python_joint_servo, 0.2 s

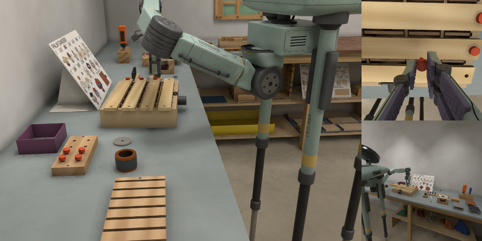R joints -7 114 72 106 62 99 -87, 493 -342 147, 0 0 -100, -31 -95 0, 16. Torso joints 597. Base. Camera 794 921 455, -28 -88 -38, -95 31 -1
arm.servo_j([-0.125, 1.989, 1.265, 1.849, 1.080, 1.728, -1.511])
arm.gripper.move(0.016)
torso.move(0.597)
base.move(0.000, 0.000, 0.000)

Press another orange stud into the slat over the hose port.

arm.servo_j([0.007, 1.995, 1.283, 1.819, 1.084, 1.720, -1.604])
arm.gripper.move(0.000)
